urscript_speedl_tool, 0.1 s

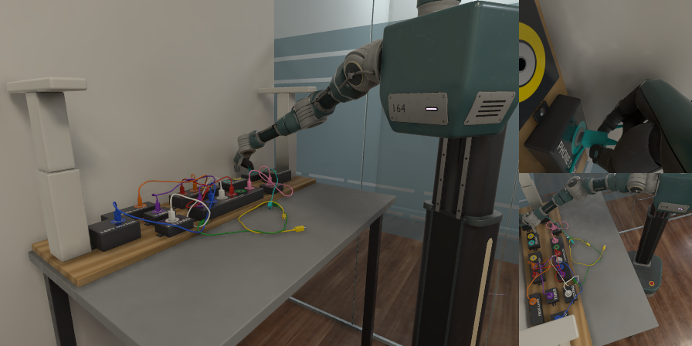R -51 322 1463, 48 62 62, -79 0 61, 3, tips 16 34 124, 16 59 126, 6 45 63, -10 42 57, -22 41 52. Base. Camera 402, 0 23 97, 100 1 0

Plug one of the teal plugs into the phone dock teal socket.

speedl(in_tool([0.000, 0.000, 0.000, 0.00, 0.00, 0.00]), a=5)
rq_move(255)
set_thumb([0.000, 0.000, 0.000])
set_index([0.000, 0.000, 0.000])
set_middle([0.000, 0.000, 0.000])
set_ring([0.000, 0.000, 0.000])
set_little([0.000, 0.000, 0.000])
set_base([0.000, 0.000, 0.00])
